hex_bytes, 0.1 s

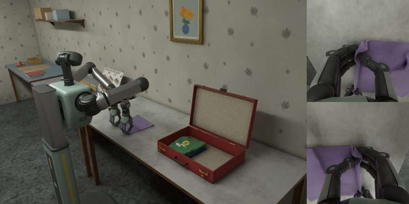R -261 931 1768, -3 100 1, -81 -2 -59, 7, tips 0 -9 142, 23 8 145, 0 16 146, -23 9 145. L -368 932 1915, 1 100 -3, 81 1 58, 3, tips 0 8 142, 23 -9 145, 0 -13 146, -23 -9 145. Base. Camera 949, -2 36 93, 100 6 0

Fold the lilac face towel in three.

7FC7E67E7800800800FFF80080D8018007F37FC80080080080080080080281A7DA800800800FFF800800800800800800800800800800800800800800800
